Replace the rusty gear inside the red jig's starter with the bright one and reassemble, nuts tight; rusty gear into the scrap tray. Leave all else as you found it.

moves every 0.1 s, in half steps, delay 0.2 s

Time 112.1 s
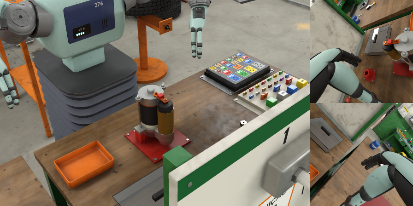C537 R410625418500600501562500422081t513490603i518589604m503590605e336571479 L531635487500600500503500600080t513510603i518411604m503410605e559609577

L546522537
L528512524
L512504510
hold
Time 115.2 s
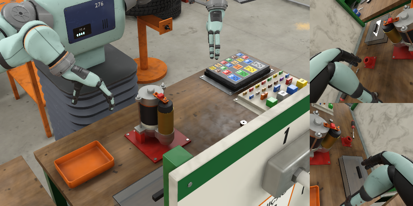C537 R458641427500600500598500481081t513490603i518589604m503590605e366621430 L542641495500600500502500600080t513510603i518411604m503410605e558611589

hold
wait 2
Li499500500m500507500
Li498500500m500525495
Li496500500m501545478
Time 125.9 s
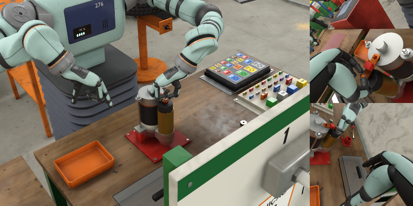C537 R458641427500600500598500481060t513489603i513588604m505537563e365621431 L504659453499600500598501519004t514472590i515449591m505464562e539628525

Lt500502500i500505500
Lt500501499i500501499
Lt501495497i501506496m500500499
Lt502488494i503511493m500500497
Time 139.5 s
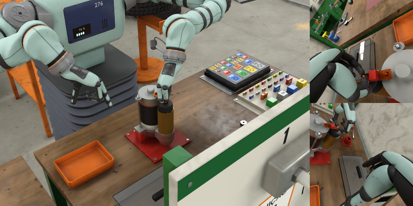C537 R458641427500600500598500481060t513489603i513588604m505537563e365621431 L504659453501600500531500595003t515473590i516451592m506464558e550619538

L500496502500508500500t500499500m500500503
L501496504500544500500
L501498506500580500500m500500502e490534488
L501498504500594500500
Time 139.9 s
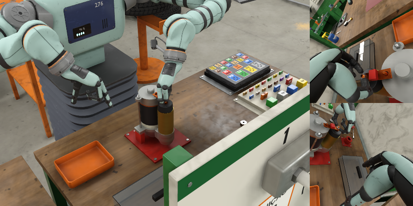C537 R458641427500600500598500481060t513489603i513588604m505537563e365621431 L504659453501600500538499593006t514475590i515447591m506464560e550620538

L500498502500596500500i500501500
L498498502500598500500
L496496501500590502500t500497500i500503500
L496496501500552502500t500496500i500505500
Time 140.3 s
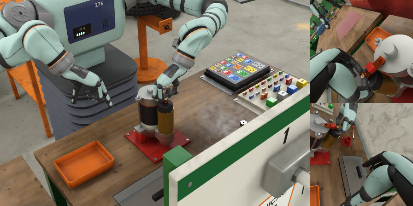C537 R458641427500600500598500480060t513489603i513588604m505537563e365621431 L505659453501600500588499547006t514474590i515447591m506464562e544625529

L497496504500516500500
Lt500497500i500505500
Li500505500
Lt500497500i500501500
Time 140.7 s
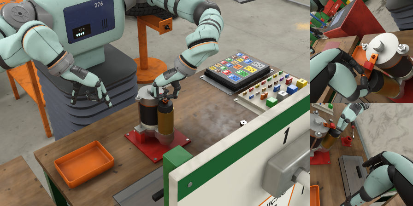C537 R457641427500600500598500481060t513489603i513588604m505537563e365621431 L504659453500600500599500515001t514471590i515451592m506464562e540625525

Lt501500499i501503498
Lt501497497i501505496m500500498
Lt501494496i502508495m500500497
hold
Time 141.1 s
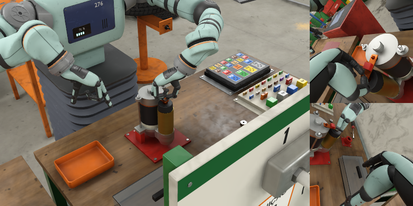C537 R458641427500600500598500480060t513489603i513588604m505537563e365621431 L504659453500600500599500516000t515470590i515452592m506464561e540625525

L501496504500492500500t501493497m500500497
L501496504500456498500i501508496m500500497
L502498502500420498500
L501498504498404500500m500500497
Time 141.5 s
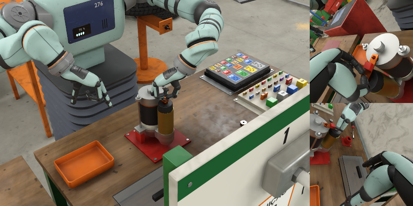C537 R458641427500600500598500481060t513489603i513588604m505537563e365621431 L504659453501600501596499529000t515471590i516452592m506464558e542625527

L501498504498402500500
L502498502498404502500
L502498502498414502500t500495497i500506497m500500499e513472519
L502496502498448502500t500498499i500501499m500500501
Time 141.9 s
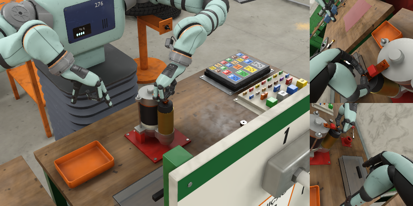C537 R458641427500600500598500480060t513489603i513588604m505537563e365621431 L504659453501600501552499585000t515471590i516453592m506464555e549620537

Lt500501500i500499500
L502498502500496500500t500501500i500498500
Lt500502500i500497500
Lt500503500i500495500m500500502
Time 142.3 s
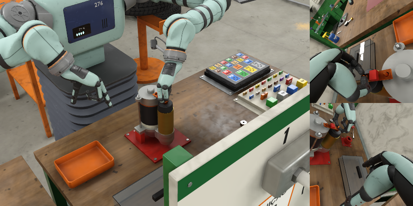C537 R458641427500600500598500481060t513489603i513588604m505537563e365621431 L505659453500600500531500595001t515471590i516452592m506464556e550618538

Lt500502500i500496500m500500503
Li499498500m500500504
L499496504500510500500m500500504
L499498506500546500500m499500503
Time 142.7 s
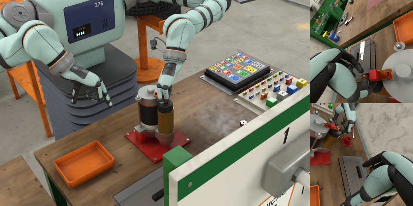C537 R458641427500600500598500481060t513489603i513588604m505537563e365621431 L504659453500600500531500595005t515474590i516447592m506464558e550618538

L501498506500580500500m499500503
L502496502500592500500
L500498502500596500500
L498498502500598500500
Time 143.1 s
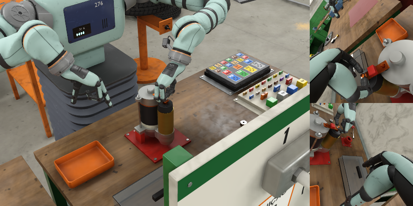C537 R458641427500600500598500480060t513489603i513588604m505537563e365621431 L505659453501600500572499569005t515474590i515448592m505464562e548623535

L496496501500588500500t500497500i500503500
L495494503500554500500t500495500i501505500
L497496504
Li501505500
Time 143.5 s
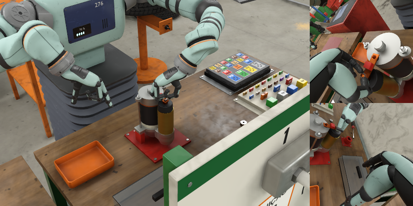C537 R458641427500600500598500481060t513489603i513588604m505537563e365621431 L504659453500600500599500516002t515472590i515449592m505464562e540624525

Lt500502500i500505500
Lt500501499i500501499
Lt501498498i501504497m500500499
Lt501494497i501506496m500500497
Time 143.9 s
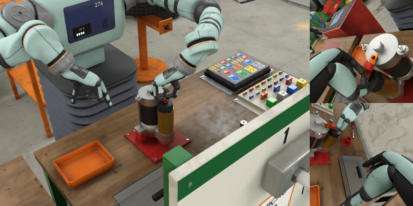C537 R458641427500600500598500481060t513489603i513588604m505537563e365621431 L504659453500600500599500515000t515471591i515453593m505464562e540624525

Lt501493497i501507496
Lt501492497i501508496
L501498504500490500500m501500497
L502498502500456500500
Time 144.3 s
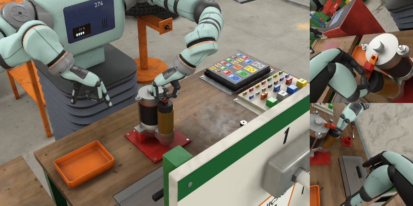C537 R458641427500600500598500480060t513489603i513588604m505537563e365621431 L504659453501600500599499515000t515471590i515453592m505464560e540624525

L502498502500420500500m500500497
L504498503498404500500m500500497
L504498503498402502500
L502498502498404502500e522474533
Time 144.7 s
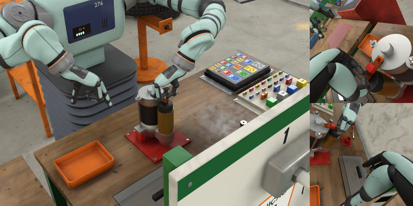C537 R458641427500600500598500481060t513489603i513588604m505537563e365621431 L504659453501600501579499561000t515471590i515453592m505464556e547623533

L502498502498414502500t500495498i501506497m500500499
L502498502498448502500t500498499i500502499m500500501
L501498504500482502500t500501500i500499500
Lt500502500i500498500
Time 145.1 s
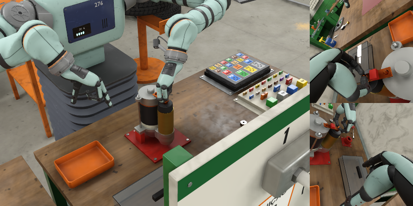C537 R458641427500600500598500481060t513489603i513588604m505537563e365621431 L504659453500600500532500595000t515471591i515453592m506464555e550617538

Lt501503500i500497500
Lt500503500
Li499496500m500500502
L498496502t500501500m500500504
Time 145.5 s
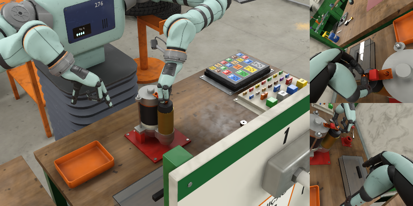C537 R458641427500600500598500481060t513489603i513588604m505537563e365621431 L505659453500600500531500595004t515473590i515450592m506464556e550617538

L498498502500510500500m500500505
L499498504500544498500
L501498504500578498500m500499503
L503498505500592500500
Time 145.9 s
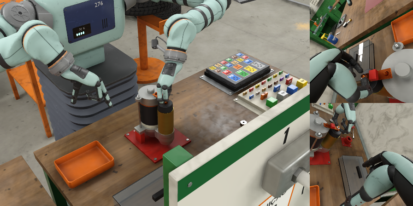C537 R458641427500600500598500481060t513489603i513588604m505537563e365621431 L504659453501600501544499590006t515474590i515447592m506464561e550618538

L501498504500594502500
L498498502500596502500
L496496501500588500500t500497500i501504499
L495496503500554500500t500495500i501506499
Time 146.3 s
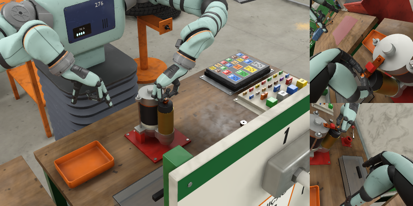C537 R458641427500600500598500481060t513489603i513588604m505537563e365621431 L505659453500600500592500539007t515474590i515447592m506463562e544624530

L495496503500520500500
Li501505500
Lt499502500i500505500
Li500501500
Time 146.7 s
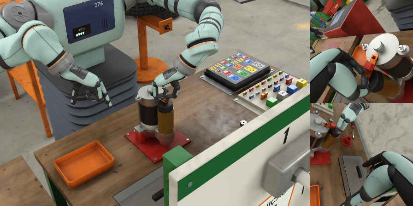C537 R458641427500600500598500481060t513489603i513588604m505537563e365621431 L504659453500600500599500516001t515471591i516452592m506463562e540623525

Lt500498498i500503498m500500499
L502498502500492500500t501494497i501505496m500500497
L504498503498456500500t501493496i501506495
L504498503498420498500i501506496m500500497
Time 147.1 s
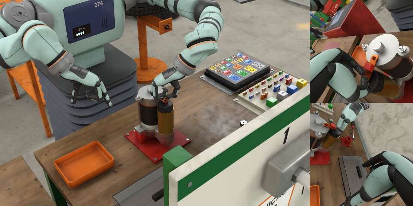C537 R457641427500600500598500480060t513489603i513588604m505537563e365621431 L504659453500600501598500518001t514472590i516453592m506463561e541623525

L503498505500406500500t501492497i502508496m500500497
L503498505500404502500
L503498505498402500500m500500497
L501496504498412500500t501495498i500506497m500500499
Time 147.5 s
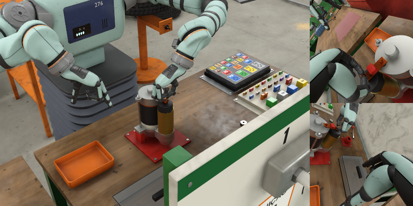C537 R458641427500600500598500481060t513489603i513588604m505537563e365621431 L504659453501600501567499574001t515471590i517453592m506463557e549620536

L499496504498448502500t500499499i499502499m500500501
L499498504498482502500t500501500i499499500
Lt500502500i500498500
Lt500503500i500497500
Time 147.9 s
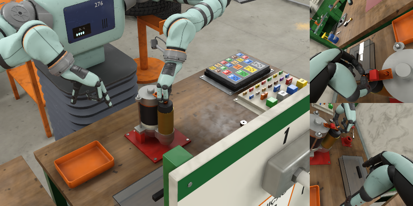C537 R458641427500600500598500481060t513489603i513588604m505537563e365621431 L504659453500600500531500595001t515471590i517453592m506463557e550614538

Lt500503500i500497500
Lt500501500i499496500m500500502
L500496502m500500503
L500496502500508500500i499498500m500500503
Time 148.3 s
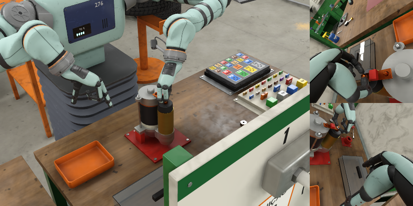C537 R458641427500600500598500481060t513489603i513588604m505537563e365621431 L504659453500600500531500595005t515474590i516449592m506463558e550615538

L501498504500544500500i499499500m500500503e497526493
L501498506502580500500
L501498504502594500500
L500496502500596500500
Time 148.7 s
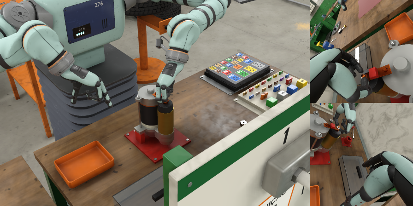C537 R458641427500600500598500481060t513489603i513588604m505537563e365621431 L504659453501600501559499581006t515474590i515447592m506463562e550619537

L496498501500598502500
L495496503498588502500t500497500i500504500
L495496503498552500500t500495500i500505500
Li500505500
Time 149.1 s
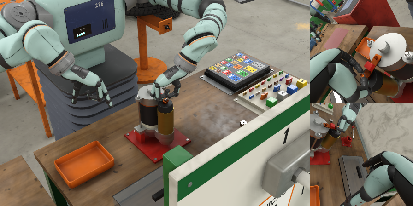C537 R458641427500600500598500481060t513489603i513588604m505537563e365621431 L504659453500600500597500523005t515473590i515448592m506463562e542623527

L501498504500502500500i501505500
L501498504500500500500t500502500i501505500
Lt500501499i500502498
Lt501497498i501504497m500500499
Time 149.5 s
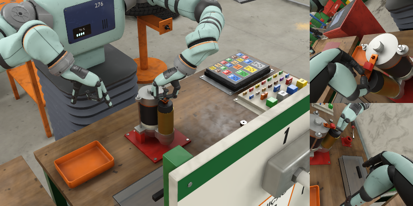C537 R458641427500600500598500481060t513489603i513588604m505537563e365621431 L504659453500600500599500515000t514471591i515452593m506463562e541623525

Lt501493497i501506496m500500497
L503496505500490500500t501493497i501507496
L501496504500456500500t501492497i501508496m500500497
L502498502500420500500m500500497
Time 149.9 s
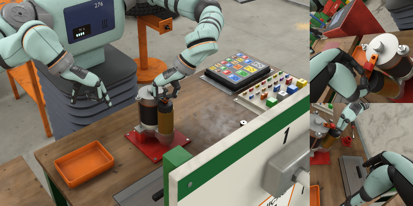C537 R458641427500600500598500480060t513489603i513588604m505537563e365621431 L504659453500600500598500518001t514471590i515452592m506463560e541623525

L502498502498404500500
L504498503498402500500m500500497
L502498502500402502500
L502498502498412502500t500495497i501506497
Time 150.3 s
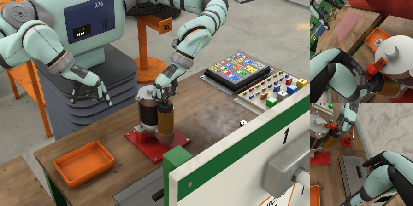C537 R458641427500600500598500481060t513489603i513588604m505537563e365621431 L504659453501600500567499574000t515471591i515452592m506463557e549619536

L502498502498448502500t500498499i500502499m500500501
Lt500501500i500499500
Lt500501500i500498500
Lt500502500i500497500
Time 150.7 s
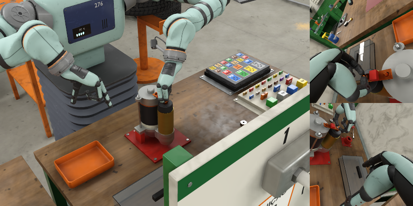C537 R458641427500600500598500481060t513489603i513588604m505537563e365621431 L504659453500600500531500595001t514471590i515453592m506463556e550613538

L499496504t500503500i499497500
Lt500503500i499497500
Lt500501500i499497500m500500503
Li500498500m500501504
